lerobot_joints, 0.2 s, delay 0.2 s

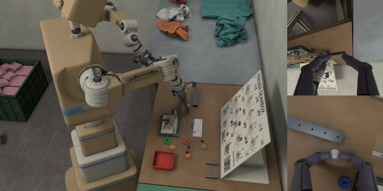R joints 85 -10 -121 58 -60 -8 -94, 488 -73 0, 30 -7 -95, -24 -97 0, 17, tips 0 -18 129, 0 15 130. L joints 71 43 -87 123 -48 -36 15, 409 113 108, 46 -46 -76, 71 71 0, 35, tips 0 26 146, 0 -25 147. Torso joints 496. Base. Camera -66 -1200 1196, 21 72 -66, 94 -33 -7
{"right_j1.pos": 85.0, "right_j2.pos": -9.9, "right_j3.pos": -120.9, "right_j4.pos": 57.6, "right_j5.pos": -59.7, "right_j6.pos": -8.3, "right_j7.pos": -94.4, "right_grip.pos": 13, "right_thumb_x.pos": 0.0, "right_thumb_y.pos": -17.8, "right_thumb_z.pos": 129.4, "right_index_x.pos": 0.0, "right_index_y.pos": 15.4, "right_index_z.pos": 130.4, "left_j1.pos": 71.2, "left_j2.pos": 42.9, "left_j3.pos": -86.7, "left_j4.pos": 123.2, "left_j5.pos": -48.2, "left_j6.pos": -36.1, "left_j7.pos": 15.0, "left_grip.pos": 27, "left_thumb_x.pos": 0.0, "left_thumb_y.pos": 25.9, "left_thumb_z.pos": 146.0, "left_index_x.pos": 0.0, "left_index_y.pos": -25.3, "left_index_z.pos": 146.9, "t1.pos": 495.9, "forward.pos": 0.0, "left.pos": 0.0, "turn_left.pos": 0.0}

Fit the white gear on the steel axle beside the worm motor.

{"right_j1.pos": 85.2, "right_j2.pos": -9.9, "right_j3.pos": -120.7, "right_j4.pos": 57.7, "right_j5.pos": -59.9, "right_j6.pos": -8.2, "right_j7.pos": -94.3, "right_grip.pos": 1, "right_thumb_x.pos": 0.0, "right_thumb_y.pos": -10.4, "right_thumb_z.pos": 126.7, "right_index_x.pos": 0.0, "right_index_y.pos": 3.6, "right_index_z.pos": 124.7, "left_j1.pos": 71.2, "left_j2.pos": 42.9, "left_j3.pos": -86.7, "left_j4.pos": 123.2, "left_j5.pos": -48.2, "left_j6.pos": -36.1, "left_j7.pos": 15.0, "left_grip.pos": 27, "left_thumb_x.pos": 0.0, "left_thumb_y.pos": 26.0, "left_thumb_z.pos": 145.9, "left_index_x.pos": 0.0, "left_index_y.pos": -25.4, "left_index_z.pos": 146.8, "t1.pos": 495.9, "forward.pos": 0.2, "left.pos": 0.0, "turn_left.pos": 0.0}
